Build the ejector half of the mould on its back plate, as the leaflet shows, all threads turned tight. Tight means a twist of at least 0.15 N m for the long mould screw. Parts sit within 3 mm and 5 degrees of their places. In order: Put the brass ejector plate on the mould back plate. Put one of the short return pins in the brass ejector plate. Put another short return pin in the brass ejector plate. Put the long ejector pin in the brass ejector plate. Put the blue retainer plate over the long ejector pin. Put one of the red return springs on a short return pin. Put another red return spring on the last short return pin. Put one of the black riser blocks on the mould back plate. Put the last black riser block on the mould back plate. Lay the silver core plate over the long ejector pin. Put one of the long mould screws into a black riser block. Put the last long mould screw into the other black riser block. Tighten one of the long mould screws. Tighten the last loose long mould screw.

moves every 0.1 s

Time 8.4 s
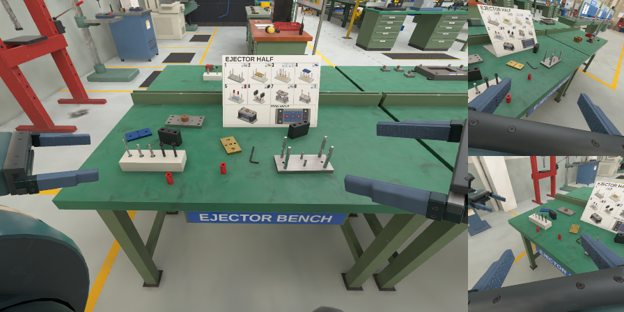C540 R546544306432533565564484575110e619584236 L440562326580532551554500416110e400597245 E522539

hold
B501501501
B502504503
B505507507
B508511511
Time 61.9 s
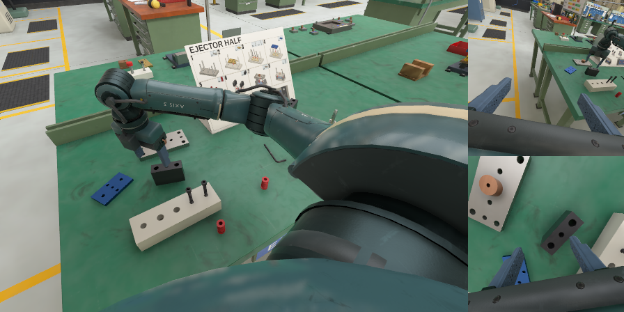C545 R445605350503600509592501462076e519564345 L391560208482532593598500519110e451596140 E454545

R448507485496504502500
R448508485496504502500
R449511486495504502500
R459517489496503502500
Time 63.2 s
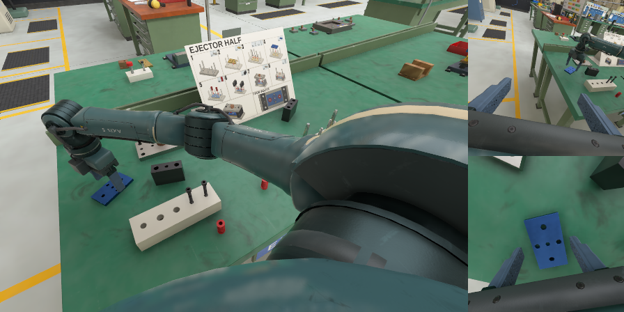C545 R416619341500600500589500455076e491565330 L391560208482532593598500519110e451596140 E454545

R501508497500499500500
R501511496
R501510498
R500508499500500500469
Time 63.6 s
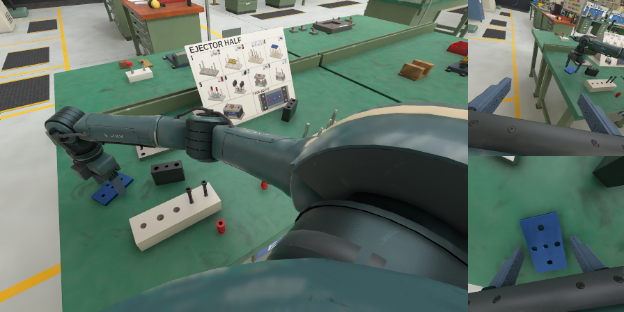C545 R417623340500600500590500456076e492567329 L391560208482532593598500519110e451596140 E454545

R500506500
R500503500
hold
hold
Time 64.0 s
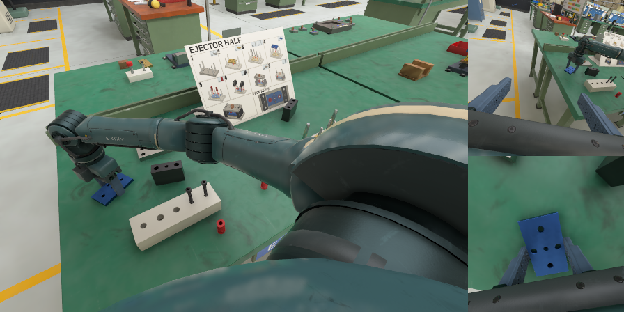C545 R417625340500600500590500456056e491567329 L391560208482532593598500519110e451596140 E454545

hold
hold
R500488500
R502474501
R509460503500501500500
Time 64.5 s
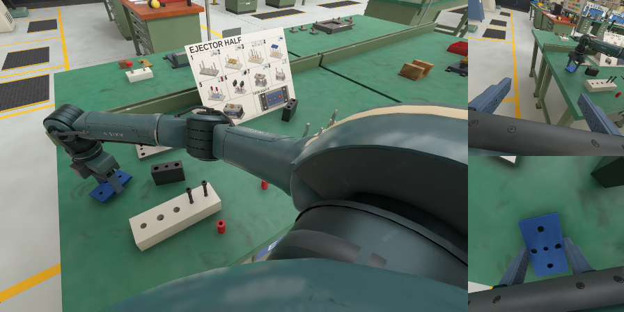C545 R417619340500600500590500456056e492565330 L391560208482532593598500519110e451596140 E454545

R519455505500502500500
R531460508500503500500
R541471511499503500500
R548482514499504500500e545498525
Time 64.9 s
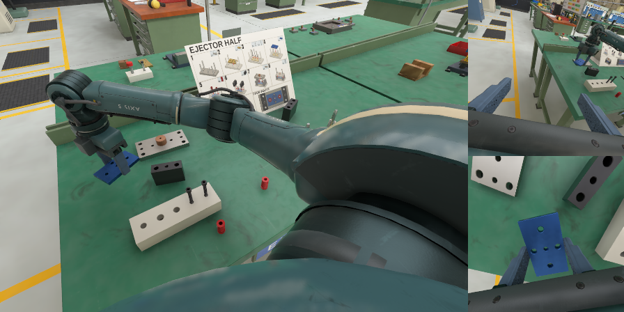C545 R429603344500600501588501452056e504562340 L391560208482532593598500519110e451596140 E454545

R552489515499505499500e550494524
R554493515499505499500e552491521
R553494514500504499500e552489517
R553494514500504499500
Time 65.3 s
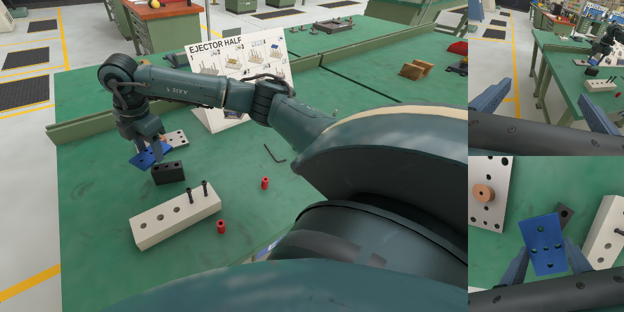C545 R451599350500600501584501446056e526559349 L391560208482532593598500519110e451596140 E454545

R553494515499505499500
R553494515499505500500
R553494515500505500500
R552493515500505499500
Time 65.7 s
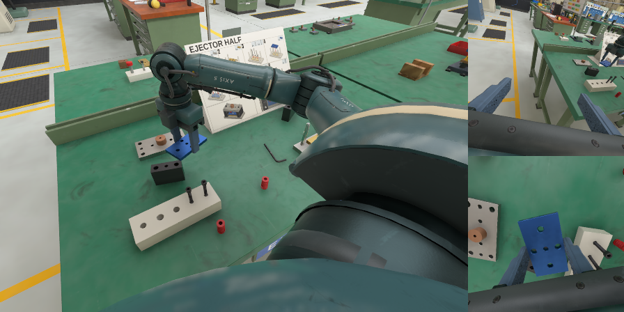C545 R474596357500600500580501440056e549556350 L391560208482532593598500519110e451595140 E454545

R551493515500505499500
R551493515499504500500
R552493515499504500500
R552493515500505499500
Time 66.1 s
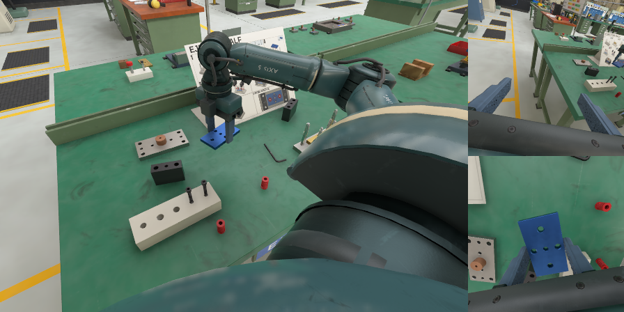C545 R496593364500600500576500435056e569550346 L391560208482532593598500519110e451595140 E454545

R551493515500505499500
R551493515500505500500
R551493516500505500500
R552493515500504500500
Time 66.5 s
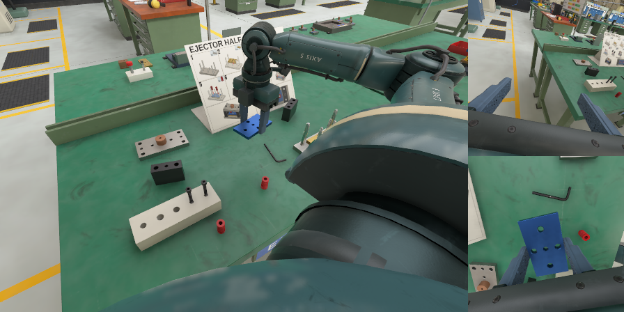C545 R519591370500600500571500429056e587542337 L391560208482532593598500519110e451595140 E454545

R551493515500504499500
R551493515501505499500
R551493516500505500500
R552493516500505500500
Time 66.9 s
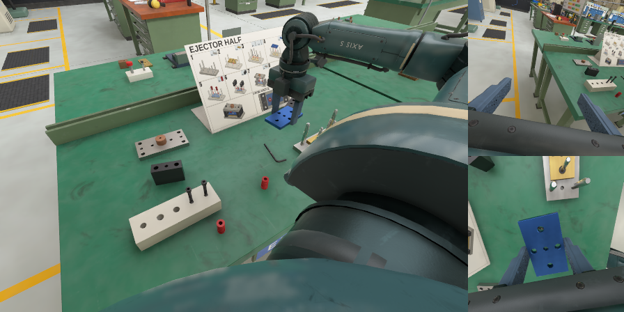C545 R541588377500600500566500425056e598533326 L391560208482532593598500519110e451595140 E454545

R552493515500505500500
R552493515501505499500
R552493516501505499500
R551496516500504500500
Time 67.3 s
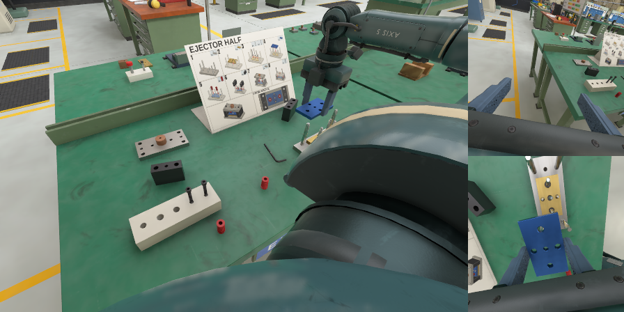C545 R564585384501600500560500420056e603527319 L391560208482532593598500519110e451595140 E454545

R548501514500504500500
R533513510
R517524505500502499500
R505522502
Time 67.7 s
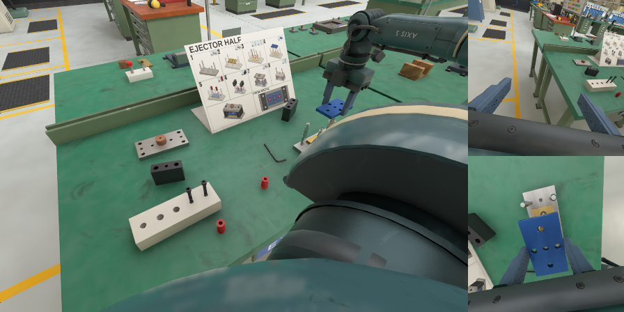C545 R578591388500600500557499418056e604526317 L391560208482532593598500519110e451595140 E454545

R501514500
hold
hold
R499500500
hold
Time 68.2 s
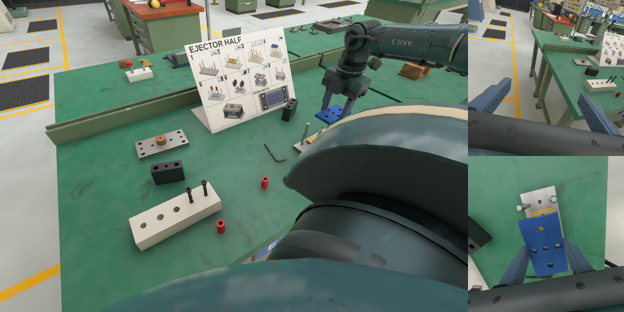C545 R579594388501600500557499418056e603526318 L391560208482532593598500519110e451595140 E454545

hold
R500501499
R499503499
R499505499
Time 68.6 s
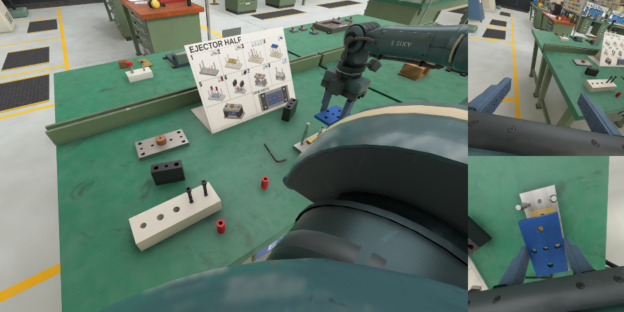C545 R578595388501600500557499418056e603526318 L391560208482532593598500519110e451595140 E454545

R499507499500499500500
R500508499
R500509500
R500511500
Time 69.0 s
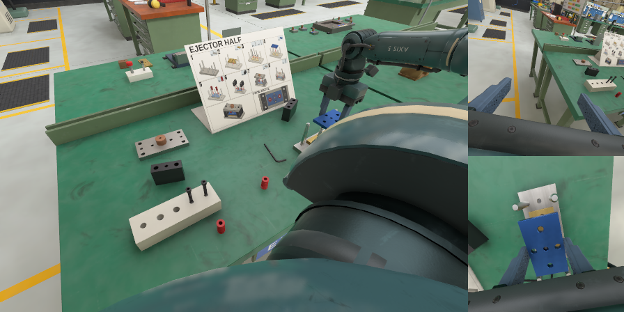C545 R578599388501600500557499418056e603527318 L391560208482532593598500519110e451595140 E454545

R500513500
R500514500
R500515500
R501519500
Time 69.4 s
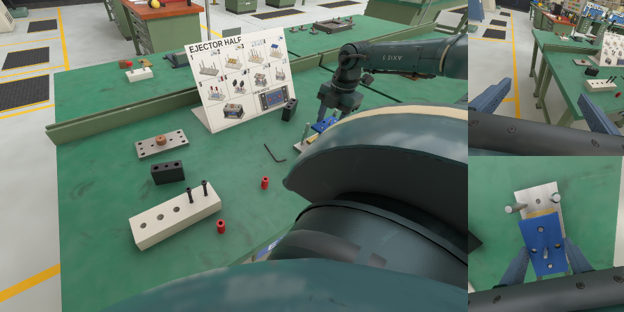C545 R578606388501600500557499418056e602527319 L391560208482532593598500519110e451595140 E454545

R501521500
R500519500
R500515500
R500513500
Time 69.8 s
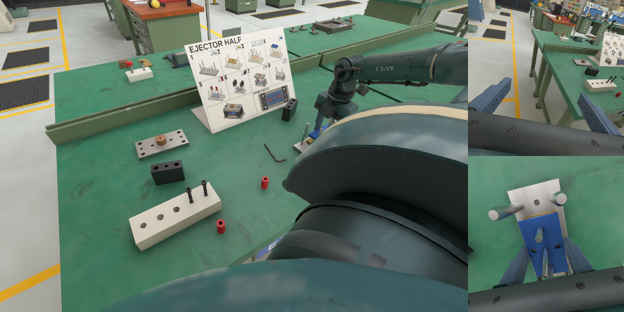C545 R579614388501600500557499418056e601529321 L391560208482532593598500519110e451595140 E454545

R500512500
R500510500
R500507500
hold
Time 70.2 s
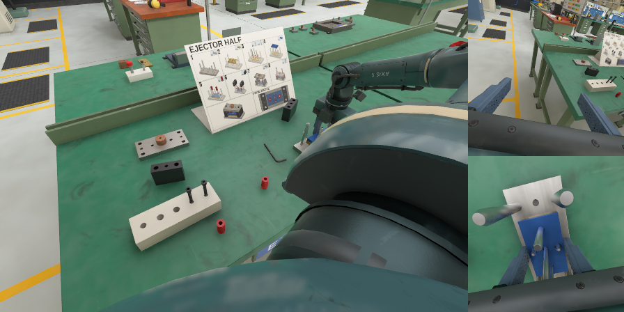C545 R578618388501600500557499418056e600530323 L391560208482532593598500519110e451595140 E454545

hold
R500501500500500500510
R500501500500500500508
hold
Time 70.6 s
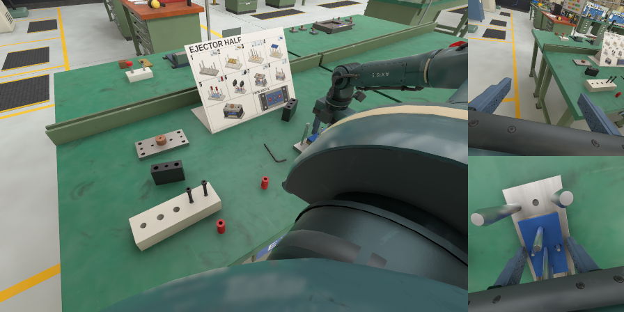C545 R578618388500600500557500418066e600530323 L391560208482532593598500519110e451595140 E454545

hold
R500497500
R500487500e504500495
R500474499
